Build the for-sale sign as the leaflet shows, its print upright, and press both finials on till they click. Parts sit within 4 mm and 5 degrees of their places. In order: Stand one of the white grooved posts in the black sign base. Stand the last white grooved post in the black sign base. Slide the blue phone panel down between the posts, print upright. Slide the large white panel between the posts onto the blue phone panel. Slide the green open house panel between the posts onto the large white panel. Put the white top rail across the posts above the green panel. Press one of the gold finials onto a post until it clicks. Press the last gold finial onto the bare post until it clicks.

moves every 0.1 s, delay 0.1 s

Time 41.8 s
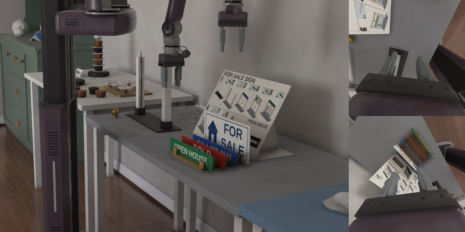C513 R551555717500600500400500502051e496457727 L501600797500600500414500449052e505473794

hold
B500497500
B500490500
B500479500
B500467500
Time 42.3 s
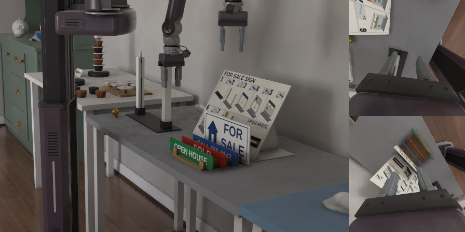C513 R551555716500600499400500502051e495456726 L501600795500600499414500449052e505473793

B500457500
R499500494 B499448500
B499441500
B499437500
B500436500
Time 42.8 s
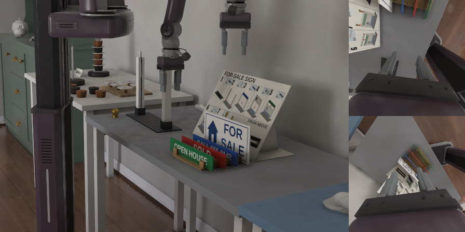C513 R550555689500600500400500502051e495456702 L500600769500600500414500449052e504473769

B500436500
B500439500
B499442500
B499449500
B500457500
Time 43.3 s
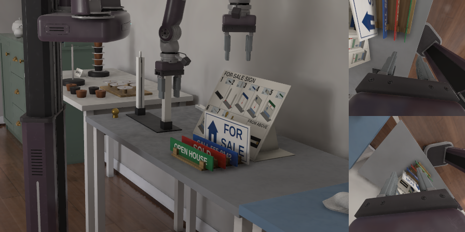C513 R550555657500600500400500502051e494456670 L500600736500600500414500449052e503473737

B500466500
B500478500
B500490500
hold
hold
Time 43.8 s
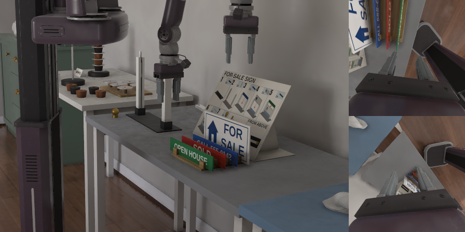C513 R549555644500600500400500502051e494456655 L499600724500600500414500449052e503473722

hold
hold
hold
hold
hold
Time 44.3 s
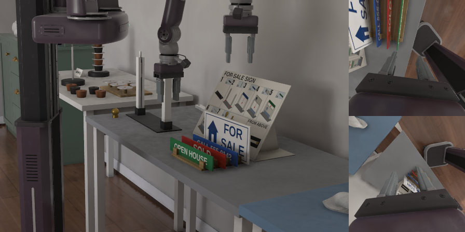C513 R549555644500600500400500502051e494456655 L499600724500600500414500449052e503473722

hold
L505501501
L513504500
L526507499
L537509499
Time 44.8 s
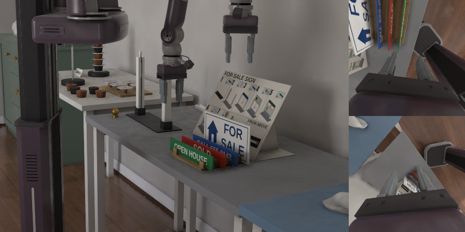C513 R549555645500600500400500502051e494456655 L503601724500600500414500449052e504474723

L548511499
L554512500
L553514500
L548515499
L539519499
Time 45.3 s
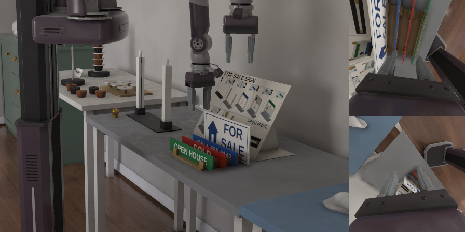C513 R549555645500600500400500502051e494456655 L529608724500600500414500449052e512482730

L528521500
L515523500
L506521500
L500514501
L499507501
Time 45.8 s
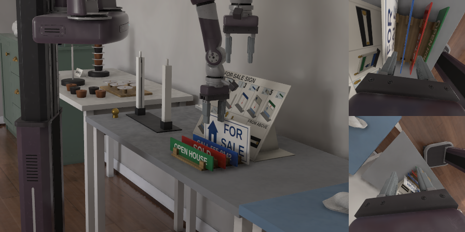C513 R549555645500600500400500502051e493456655 L540619724500600500414500449052e515496732

hold
L499500500
hold
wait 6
L499506501500500500492
L499513501
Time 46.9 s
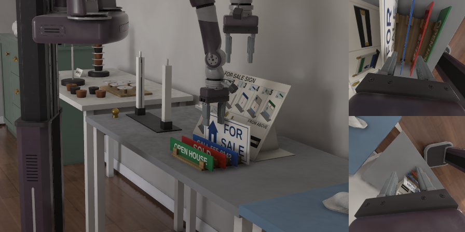C513 R549555645500600500400500502051e493456655 L540620724500600500414500449052e515498732

L499524501
L500530501
L500534501
L501531501
L500524501
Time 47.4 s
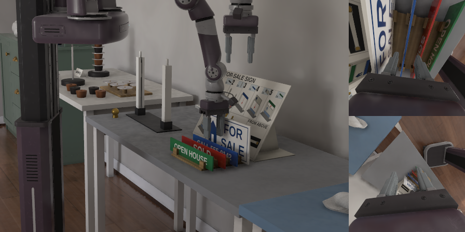C513 R549555645500600500400500502051e493456655 L540633724500600500414500449044e514511733

L501516502
L502510502
L501507502
L501503501
hold
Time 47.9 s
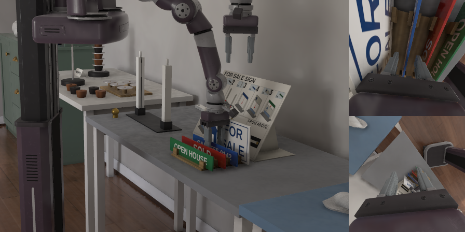C513 R549555645500600500400500502051e493456655 L541642725500600500414500449044e513521734

hold
hold
L499499500499500500460
L499499500499500500460
L499499501500500500462
hold
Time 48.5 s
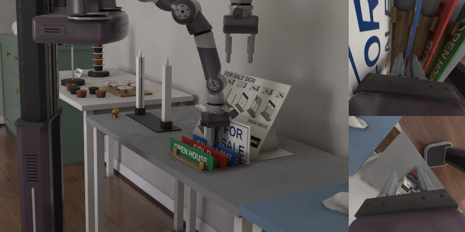C513 R549555645500600500400500502051e493456655 L541643725500600499414500449007e513522734

hold
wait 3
L499494501
L499487501
L499479500
L498473501
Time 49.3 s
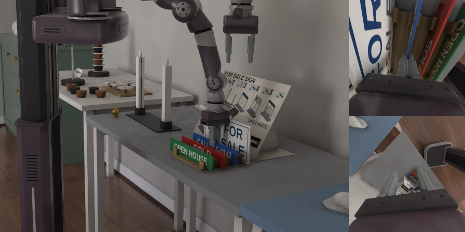C513 R549555645500600500400500502051e493456655 L541640725500600500414500449004e513519734

L496466505
L492463512500501500500
L485466524
L477471535
L470475545
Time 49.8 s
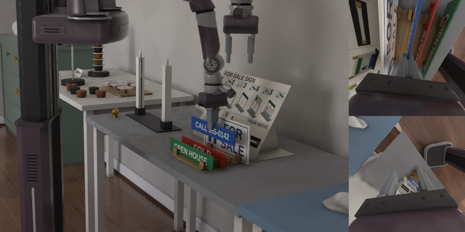C513 R549555645500600500400500502051e493456655 L538624730501600499413501450004e516500736

L466477551
L464479553501501501500
L463479552
L462478552500501501500
L463477551500501501500
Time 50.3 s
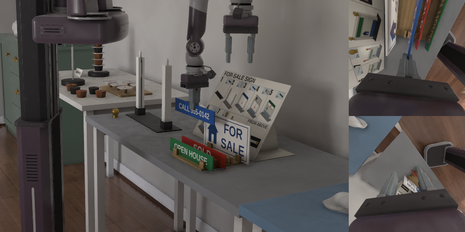C513 R549555645500600500400500502051e494456655 L521612754501600500413501451004e516485754

L464474551
L466471551501501501500
L469468550
L471467549501501501500
L474465549501501501500
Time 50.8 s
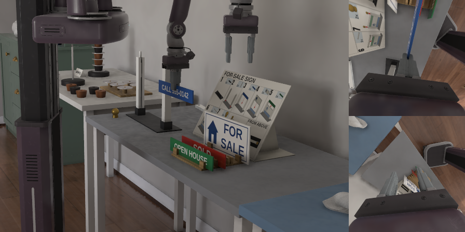C513 R549555645500600500400500502051e494456655 L504598780501600499412500453004e507471782

L476465549501501501500
L478464551501501501500
L481463552
L483464552500501500500
L484466553
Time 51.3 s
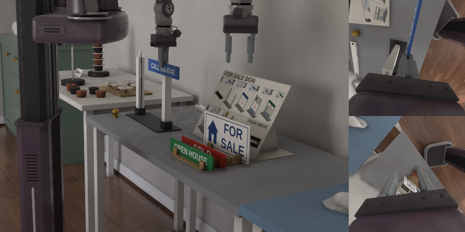C513 R549555645500600500400500502051e494457655 L492580806500600500411500454004e486453800

L485468556500501500500
L486469558
L487472560
L488475559500501501500
L490482556
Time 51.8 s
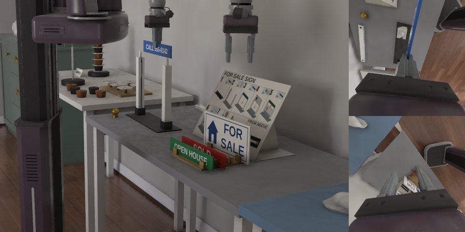C513 R549555645500600500400500502051e494457655 L484563835501600499410500456004e469443808

L491490550
L494502534501500500500
L496511520
L498514508
L498511502
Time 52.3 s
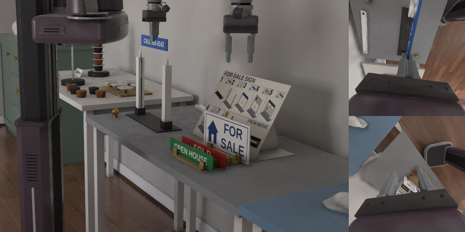C513 R549555645500600500400500502051e494457655 L481561856500600499410499456004e464449816

L498507499
L499504499
L499502499
hold
hold
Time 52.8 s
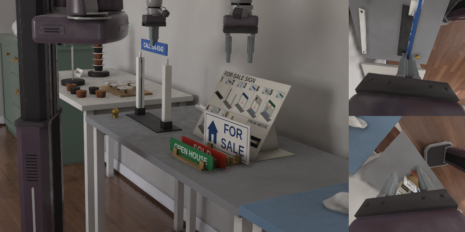C513 R549555645500600500400500502051e494457655 L480565857500600499410500456004e465452818

hold
hold
hold
L499498497
hold
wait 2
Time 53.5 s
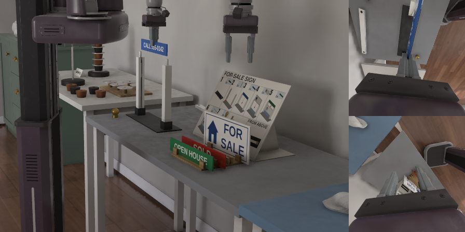C513 R549555645500600500400500502051e494457655 L480565856500600500410500456004e465452818

L498503499
L496507498501500499500
L497512498
L498514499
L499516499
L498516499
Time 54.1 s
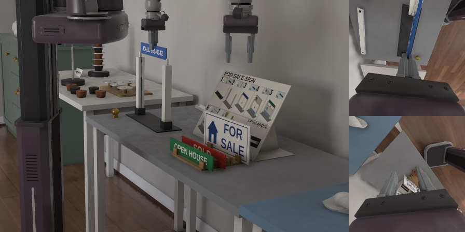C513 R549555645500600500400500502051e494457655 L480570856501600500410501457004e465455820

L499514499
L499511499
L499506499
hold
hold
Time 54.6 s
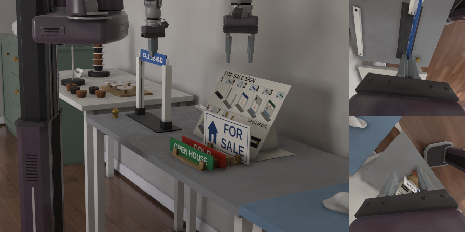C513 R549555645500600500400500502051e494457655 L480577856501600500410501457004e466460822

hold
L499505499
L499513499
L499526499
L499537499
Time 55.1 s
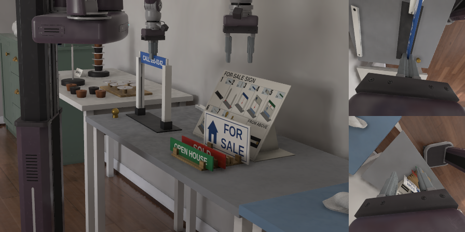C513 R549555645500600500400500502051e494457655 L480581856501600500410501456004e467462823

L499543500
L499544500501500500500
L499545499
L499546498
L499546498
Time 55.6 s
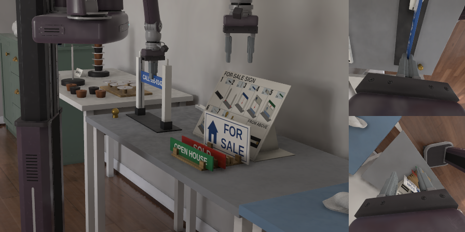C513 R549555645500600500400500502051e494457655 L480605856500600500410500456004e469481829

L499545499
L500544499
L500542500
L499533500
L499524499
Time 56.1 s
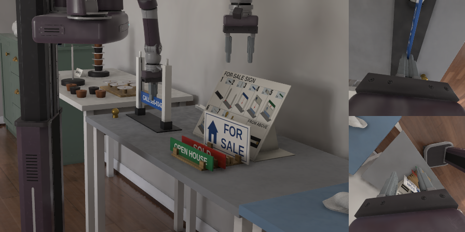C513 R549555645500600500400500502051e494457655 L480628856500600500410500456004e470504831

L499516499
L499511499
L499505500
L499502499
hold
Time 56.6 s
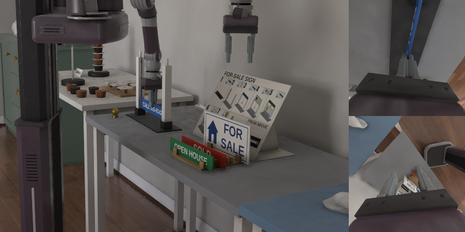C513 R549555645500600500400500502051e494457655 L480635856500600500410501456004e469513830

hold
L499502499500500500540
hold
hold
hold
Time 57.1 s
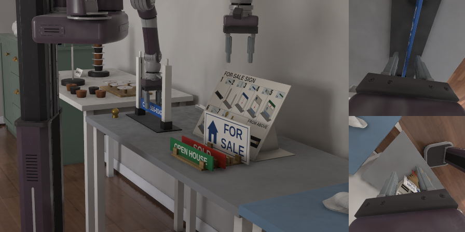C513 R549555645500600500400500502051e494457655 L480636856500600500410500456044e470514830

L499498499
hold
hold
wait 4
L500499500
hold
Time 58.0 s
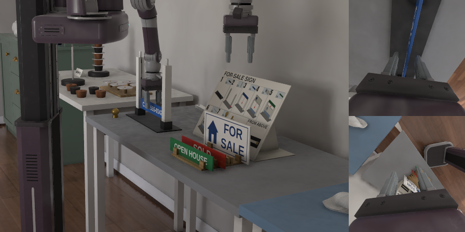C513 R549555645500600500400500502051e494457655 L480635856500600500410500456044e470513830

hold
hold
L499493499
L499486499
L500475501
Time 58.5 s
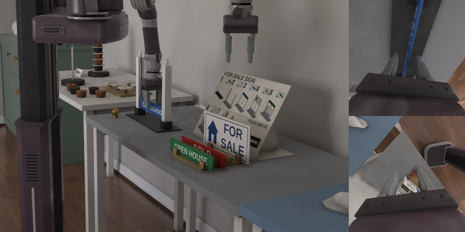C513 R549555645500600500400500502051e494457655 L480635856500600500410500456044e470513830

L504468503
L517464511
L532465513
L545468501500499500500
L551472483
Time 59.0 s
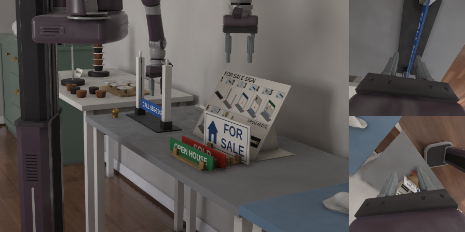C513 R549555645500600500400500502051e494457655 L487619860500600501410501456044e474500830

L550477465499499500500
L545480454499499500500
L539483447
L535485444499499499500
L532486441499499499500
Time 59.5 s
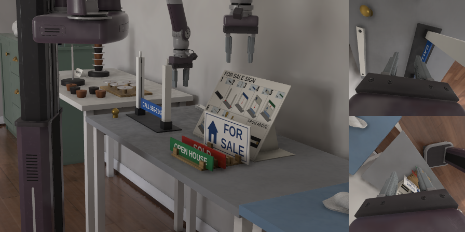C513 R549555645500600500400500502051e494456655 L512608843500600501411500455044e491488818

L529488440499499500500
L527488439499499500500
L525489437
L524489436500499499500
L522490436499498500500
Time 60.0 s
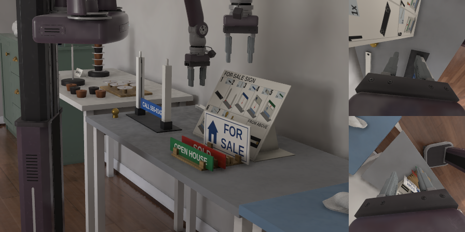C513 R549555645500600500400500502051e494456655 L529602813500600500412500453044e505480798

L520490436
L519491434499499500500
L518491434
L516492435
L515493433499499500500
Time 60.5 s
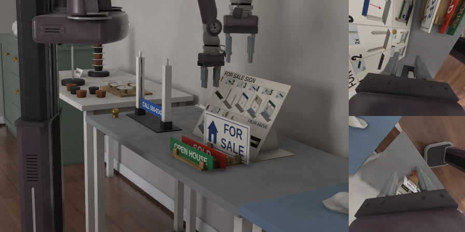C513 R549555645500600500400500502051e493456655 L540597780500600501413500451044e513475774

L514494434
L513495434499499500500
L511496435
L508500441
L506504452
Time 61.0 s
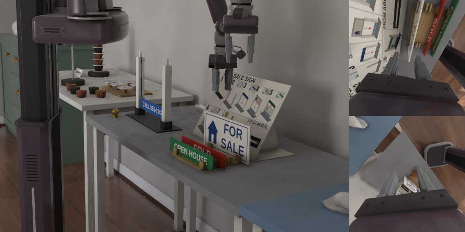C513 R549555645500600500400500502051e493456655 L549594745500600501413500450044e515475749

L503511469
L501515486499499499500
L499513496
L499506500
L499502501
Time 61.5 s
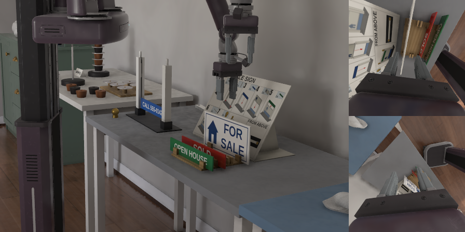C513 R549555645500600500400500502051e493456655 L551599731500600500414500449044e515482740

L499501501
hold
hold
hold
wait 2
L499499501
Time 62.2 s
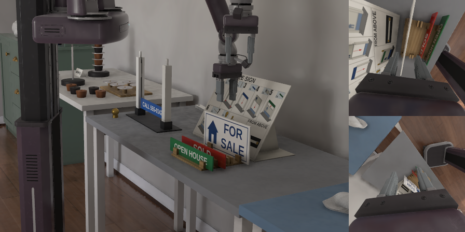C513 R549555645500600500400500502051e493456655 L551600731500600500414500449044e515483740

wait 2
L499506501
L500514502
L501524502
L502531502
L501533501
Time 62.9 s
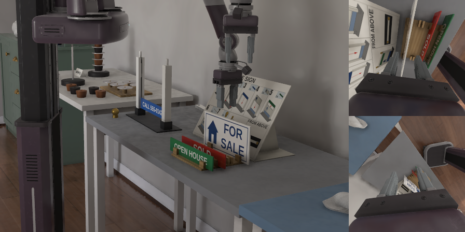C513 R549555645500600500400500502051e493456655 L551608731500600500414500449044e516488740

L500530501
L499524500
L499517500
L499508500
hold
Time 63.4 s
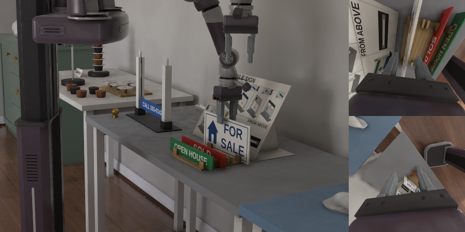C513 R549555645500600500400500502051e493456655 L552621731500600500414500449044e517502740

hold
L499499501
L499499501500500500460
L499499501500500500460
L499499500500500500460
hold
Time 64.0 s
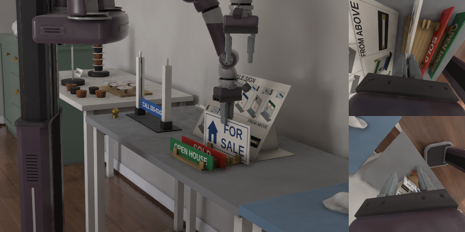C513 R549555645500600500400500502051e493456655 L552621732500600500414500449004e517503740

hold
L499499501
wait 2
L499493500
L499485501
L499474501
L499465504
